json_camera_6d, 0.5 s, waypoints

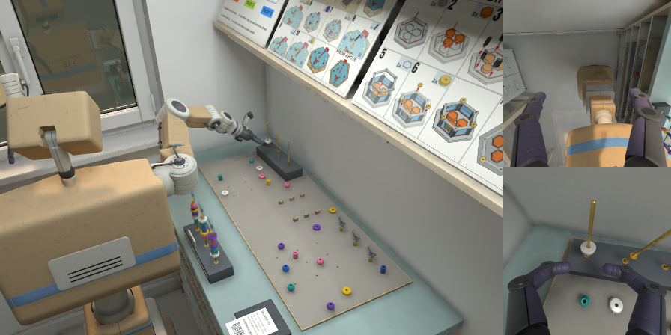R 39 -113 1788, 65 27 71, 58 43 -69, 44, tips 0 -31 130, 0 30 131. L -699 -44 1353, 5 83 55, 91 -27 32, 126, tips 0 75 146, 0 -74 147. Base. Camera 1001, -5 -83 -56
{"right": {"position": [0.039, -0.113, 1.788], "rotation": [0.496, -0.859, -0.123, 0.576, 0.432, -0.694], "gripper": 0.044, "thumb": [0.000, -0.031, 0.130], "index": [0.000, 0.030, 0.131]}, "left": {"position": [-0.699, -0.044, 1.353], "rotation": [-0.418, -0.486, 0.767, 0.907, -0.269, 0.324], "gripper": 0.126, "thumb": [0.000, 0.075, 0.146], "index": [0.000, -0.074, 0.147]}, "base": [0.000, 0.000, 0.000]}

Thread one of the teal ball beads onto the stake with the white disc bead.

{"right": {"position": [0.005, -0.071, 1.794], "rotation": [0.335, -0.942, 0.023, 0.821, 0.280, -0.497], "gripper": 0.044, "thumb": [0.000, -0.031, 0.130], "index": [0.000, 0.030, 0.131]}, "left": {"position": [-0.698, -0.044, 1.353], "rotation": [-0.418, -0.486, 0.768, 0.907, -0.269, 0.324], "gripper": 0.126, "thumb": [0.000, 0.075, 0.146], "index": [0.000, -0.074, 0.147]}, "base": [0.000, 0.000, 0.000]}
